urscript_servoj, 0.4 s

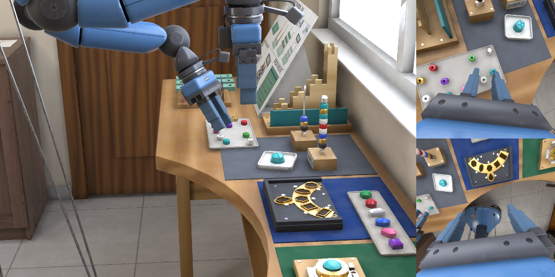R joints -24 30 76 0 -105 -172, 566 -2 228, 1 1 -100, 28 -96 0, 94. L joints 25 -12 92 22 -54 136, 441 307 50, 53 -9 -84, -17 -99 0, 30. Torso joints 831. Base. Camera 804 -1115 553, -25 90 -35, 97 26 -3
servoj([-0.4132, 0.5188, 1.3348, 0.0024, -1.8362, -3.0101]) # right
rq_move(0) # right
servoj([0.4317, -0.2065, 1.5975, 0.3884, -0.9463, 2.3813]) # left
rq_move(173) # left
set_torso([0.831])
set_base([0.000, 0.000, 0.0000])

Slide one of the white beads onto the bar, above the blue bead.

servoj([-0.4130, 0.5181, 1.3363, 0.0025, -1.8368, -3.0103]) # right
servoj([0.4316, -0.1851, 1.4975, 0.4123, -0.8723, 2.3425]) # left
set_base([0.000, 0.000, -0.0001])
